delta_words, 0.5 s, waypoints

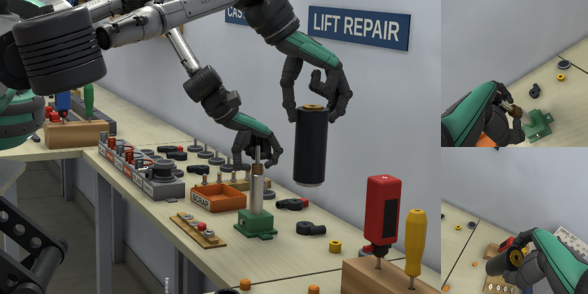R 149 210 1120, 1 100 -2, 98 -1 18, 44, tips 16 17 124, 24 76 125, 6 77 125, -10 43 56, -22 41 51. L 87 401 1466, 9 99 -6, -90 6 -43, 19, tips 16 -23 107, 17 -71 108, 7 -44 74, -10 -40 66, -21 -39 59. Camera 535, 0 23 97, 100 -2 0

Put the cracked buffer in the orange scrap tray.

R left 1 up 2 close 15t501525494i499489498m500487496r500500500l501499501 L left 1 down 2 tipaway 0 close 7t501495500i501505500m500500500r500500500l499500500
